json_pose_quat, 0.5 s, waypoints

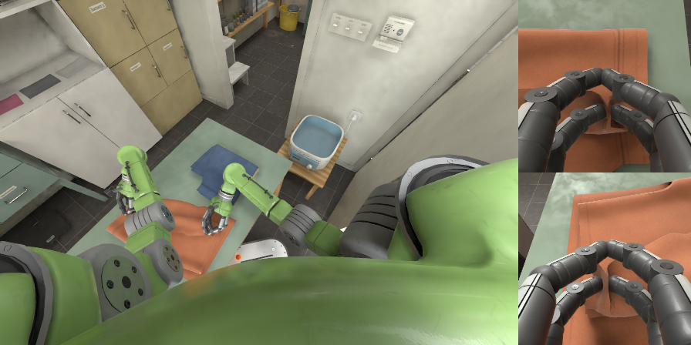R 242 157 71, -62 53 -57, 65 76 0, 0, tips 18 -2 147, 18 7 148, -18 9 147, -18 -9 146. L 397 495 71, -53 45 -72, 66 75 -1, 0, tips 18 2 147, 18 -7 148, -18 -4 146, -18 12 146. Base. Head -12 63. Camera 95 -11 804, 44 -9 -89, -20 -98 0
{"right": {"position": [0.242, 0.157, 0.071], "rotation": [0.435, -0.306, -0.831, -0.161], "gripper": 0.000, "thumb": [0.018, -0.002, 0.147], "index": [0.018, 0.007, 0.148], "middle": [-0.018, 0.009, 0.147], "ring": [-0.018, -0.009, 0.146]}, "left": {"position": [0.397, 0.495, 0.071], "rotation": [0.351, -0.326, -0.869, -0.127], "gripper": 0.000, "thumb": [0.018, 0.002, 0.147], "index": [0.018, -0.007, 0.148], "middle": [-0.018, -0.004, 0.146], "ring": [-0.018, 0.012, 0.146]}, "base": [0.000, 0.000, 0.000], "head": [-0.202, 1.098]}

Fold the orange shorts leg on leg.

{"right": {"position": [0.260, 0.140, 0.055], "rotation": [0.482, -0.297, -0.805, -0.177], "thumb": [0.018, 0.028, 0.127], "index": [0.018, -0.037, 0.115], "middle": [-0.018, -0.032, 0.118], "ring": [-0.018, 0.030, 0.119]}, "left": {"position": [0.412, 0.483, 0.053], "rotation": [0.438, -0.308, -0.829, -0.163], "thumb": [0.018, -0.027, 0.127], "index": [0.018, 0.035, 0.116], "middle": [-0.018, 0.033, 0.119], "ring": [-0.018, -0.026, 0.121]}}
